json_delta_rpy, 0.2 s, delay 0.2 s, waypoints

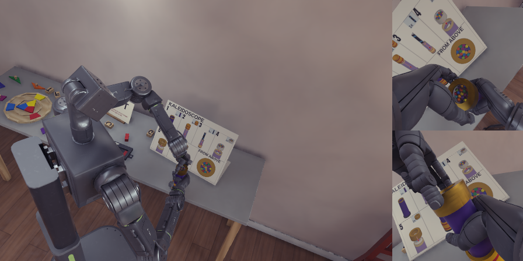R 474 -11 854, 18 95 -26, 98 -17 4, 11, tips 14 17 103, 17 45 103, 4 37 101, -10 42 101, -20 53 92. L 465 -38 919, -27 -10 -96, -91 -31 29, 67, tips 12 1 105, 19 -79 105, 5 -79 105, -8 -34 55, -18 -33 50. Base. Camera -148 -701 2128, 49 49 -72, 80 -59 14

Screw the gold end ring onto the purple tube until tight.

{"right": {"position": {"x": -1.5, "y": -0.3, "z": -4.1}, "rotation": {"roll": -0.1, "pitch": 1.0, "yaw": -0.1}, "grip": 0.00, "thumb": {"thumb_x": 0.2, "thumb_y": 22.3, "thumb_z": -5.2}, "index": {"index_x": -0.1, "index_y": -6.5, "index_z": -1.9}, "middle": {"middle_x": -0.5, "middle_y": -0.3, "middle_z": -0.2}, "ring": {"ring_x": 0.7, "ring_y": -4.2, "ring_z": -2.2}, "little": {"little_x": -13.1, "little_y": -3.2, "little_z": -0.7}}, "left": {"position": {"x": -0.8, "y": 0.3, "z": -0.1}, "rotation": {"roll": 1.5, "pitch": -0.4, "yaw": 50.5}, "grip": 0.75, "thumb": {"thumb_x": 0.0, "thumb_y": -4.5, "thumb_z": 0.0}, "index": {"index_x": 0.0, "index_y": 5.5, "index_z": 0.0}, "middle": {"middle_x": 0.0, "middle_y": 5.0, "middle_z": 0.0}, "ring": {"ring_x": 0.0, "ring_y": 0.0, "ring_z": -0.9}, "little": {"little_x": 0.3, "little_y": -0.1, "little_z": -0.4}}, "base": {"forward": -0.3, "left": 0.3, "turn_left": 0.0}}
